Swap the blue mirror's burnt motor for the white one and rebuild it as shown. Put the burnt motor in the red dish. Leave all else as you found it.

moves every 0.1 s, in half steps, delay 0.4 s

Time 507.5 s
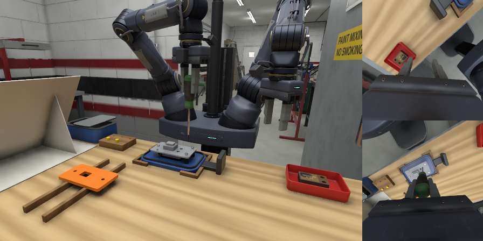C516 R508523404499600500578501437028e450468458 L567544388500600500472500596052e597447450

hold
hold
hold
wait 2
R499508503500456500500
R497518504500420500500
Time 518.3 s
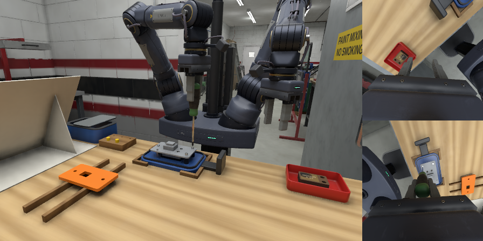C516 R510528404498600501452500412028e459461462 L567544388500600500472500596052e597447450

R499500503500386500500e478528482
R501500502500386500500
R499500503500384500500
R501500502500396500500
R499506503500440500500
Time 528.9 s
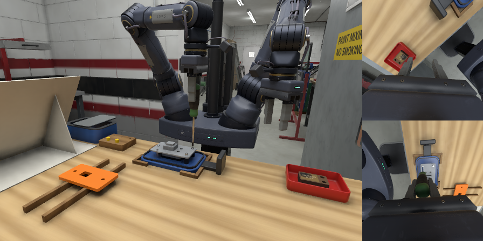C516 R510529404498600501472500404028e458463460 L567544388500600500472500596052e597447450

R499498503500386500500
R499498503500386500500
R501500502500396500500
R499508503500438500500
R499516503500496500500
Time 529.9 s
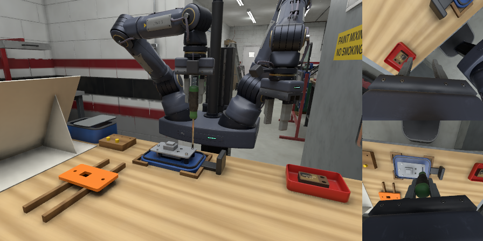C516 R510530404499600498596501473028e449473453 L567544388500600500472500596052e597447450

R500504504500618500500e519480511
R500504504500618500500
R500504504500618500500
R500504504500616500500
R501504502502618499500
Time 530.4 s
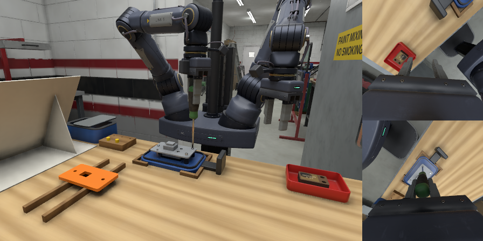C516 R510530404498600500526500403028e454467457 L567544388500600500472500596052e597447450

R501504502502618499500
R500504504500618500500e519486511
R500504504500618500500
R499504503500620500500
R501504502500620500500
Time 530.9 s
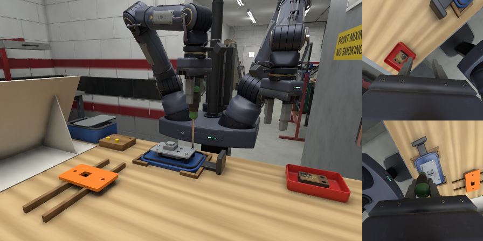C516 R510530404499600501427500432028e459461462 L567544388500600500472500596052e597447450

R500504504500618500500
R499504503500618500500
R499504503500618500500e519490511
R499504503500616500500
R499504503500620500500
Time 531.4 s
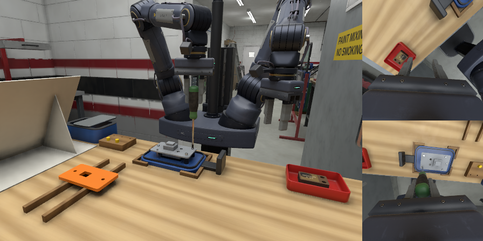C516 R510531404500600501405500532028e465457466 L567544388500600500472500596052e597447450

R500504504500620500500
R500504504500612500500
R500504504500568500500
R499504503500528500500
hold
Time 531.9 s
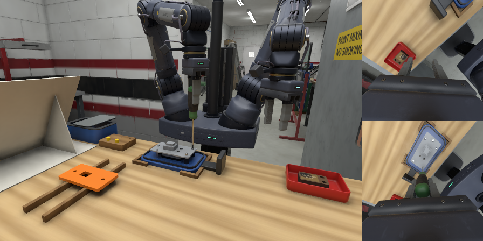C516 R510531404501600500485500599028e471453469 L567544388500600500472500596052e597447450

R499504503
R499502503500500500500
R499494503500490500500
R499484503500472500500
R499484503500438500500
R500492504500404500500
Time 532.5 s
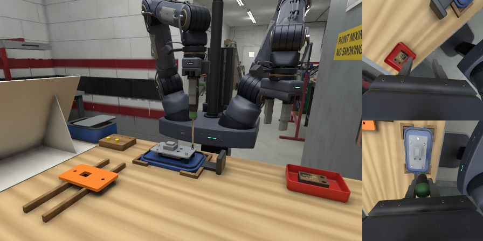C516 R510531404501600499526501597028e474451472 L567544388500600500472500596052e597447450

R499498503500390500500e474514481
R499500503500388500500
R499500503502388499500
R502498504500386500500
R499498503500386500500
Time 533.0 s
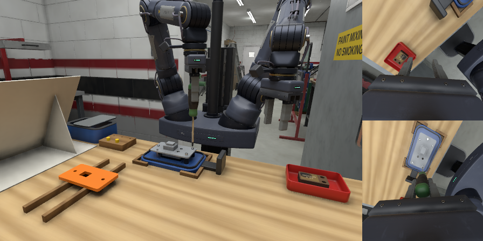C516 R510529404501600500481500598028e472452471 L567544388500600500472500596052e597447450

R499500503500386500500
R499500503500386500500e475518481
R499498503500386500500
R499500503500386500500
R499500503500386500500
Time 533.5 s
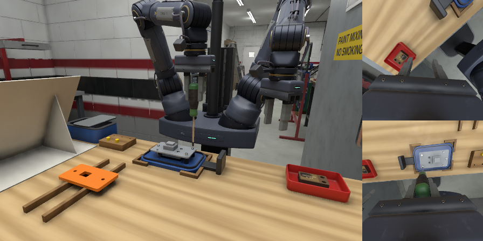C516 R510529404501600501405500531028e466456467 L567544388500600500472500596052e597447450

R499498503500386500500
R499498503500386500500
R499500503500384500500e478524482
R501500502500384500500
R499500503500388500500
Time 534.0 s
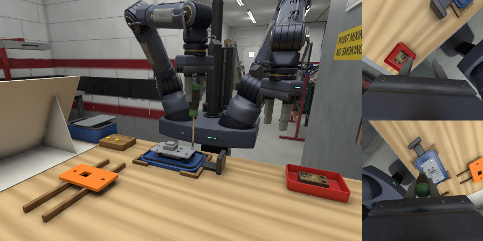C516 R510529404499600501427500432028e460460462 L567544388500600500472500596052e597447450

R499498503500386500500
R499498503500386500500e478528482
R501498502500384500500
R501500502500384500500
R501502502499394498500
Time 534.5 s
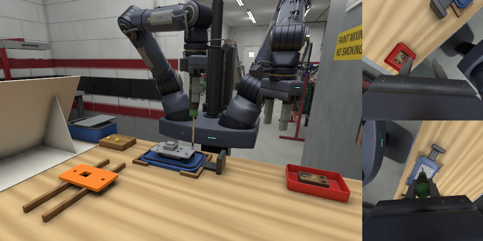C516 R510529404498600500525501403028e455466458 L567544388500600500472500596052e597447450

R499508503499440498500
R497514504500494500500e494512492
R500510504500546500500
R500504504500584500500
R500504504500602500500
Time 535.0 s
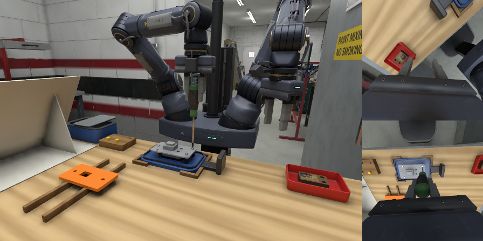C516 R510529404499600499596500474028e450473454 L567544388500600500472500596052e597447450

R501504502502606499500
R501504502502608499500e518482509
R499504503500606500500
R500504504500604500500
R500504504500604500500
